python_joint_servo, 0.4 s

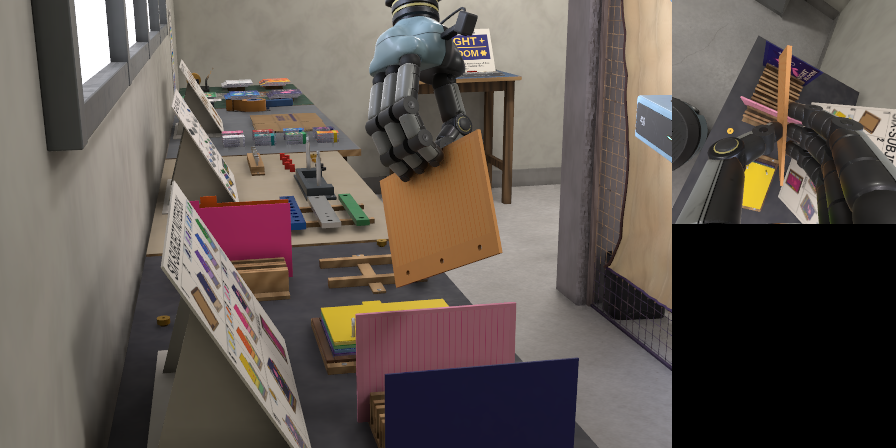R joints -3 38 47 101 -3 34 5, 565 533 328, -8 49 -87, 81 54 23, 0, tips 0 -12 175, 30 10 177, 0 11 177, -30 11 178. Torso joints 588. Camera 562 1594 526, 11 -96 -26, -99 -10 -2
arm.servo_j([-0.055, 0.668, 0.822, 1.769, -0.055, 0.601, 0.083])
arm.gripper.move(0.000)
arm.move_thumb(0.000, -0.012, 0.175)
arm.move_index(0.030, 0.010, 0.177)
arm.move_middle(0.000, 0.011, 0.177)
arm.move_ring(-0.030, 0.011, 0.178)
torso.move(0.588)

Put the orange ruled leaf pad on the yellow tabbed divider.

arm.servo_j([0.159, 0.688, 0.768, 1.908, 0.484, 0.560, -0.055])
arm.move_thumb(0.000, 0.008, 0.165)
arm.move_index(0.030, 0.000, 0.173)
arm.move_middle(0.000, 0.001, 0.173)
arm.move_ring(-0.030, -0.001, 0.172)
